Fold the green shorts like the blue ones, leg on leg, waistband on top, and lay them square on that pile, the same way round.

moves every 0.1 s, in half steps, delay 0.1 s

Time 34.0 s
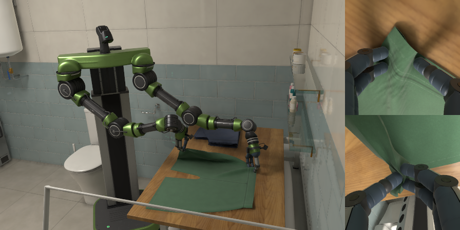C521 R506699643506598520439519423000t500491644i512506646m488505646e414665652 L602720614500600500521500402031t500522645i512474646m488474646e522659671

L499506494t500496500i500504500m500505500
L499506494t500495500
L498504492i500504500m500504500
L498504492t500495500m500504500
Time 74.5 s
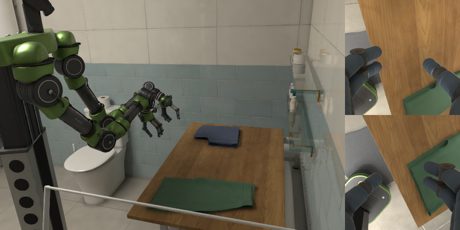C521 R468667627535594495577468444055t500463645i512536646m488535647e413638555 L494666682540592496578464448055t500537645i512464646m488464646e396651641

hold
R509504492t500496500i500504500m500504500 L506504491499498503500t500504500i500496500m500496500
R519508486497498499500t500495500i500505500m500506500 L514508484498498504500t500505500i500495500m500495500
R531514478 L521516478495496508500
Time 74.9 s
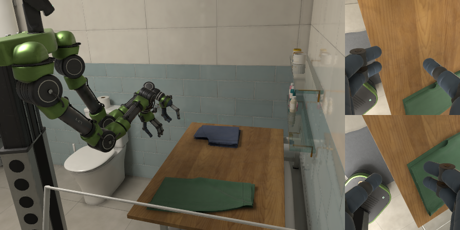C521 R469668626535594494577468444061t500460645i512538646m488538647e414638554 L495667681539592496578465449061t500540645i512462646m488462646e397651641

R538516474496496500500 L525520473495496508500
R544520468496496500500 L531522470494496509500
R547524466494496501500 L533526466495494510500t500501500m500499500
R551526461494496501500 L537528461495494510500
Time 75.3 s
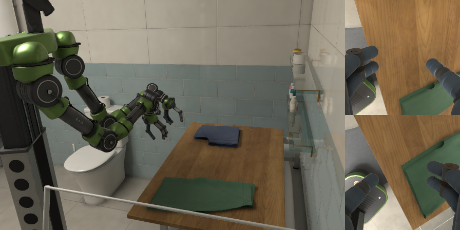C521 R475670623535593493578467447065t500459645i512540646m488541647e417637553 L499670677535594494581467451065t500541645i512460646m488460646e399650640

R554528458494494501500 L537532456494494513500
R557530451495494503500 L540534450494494513500
R559534447495494503500 L542536446494492513500
R561536442493494504500 L543536441495492515500
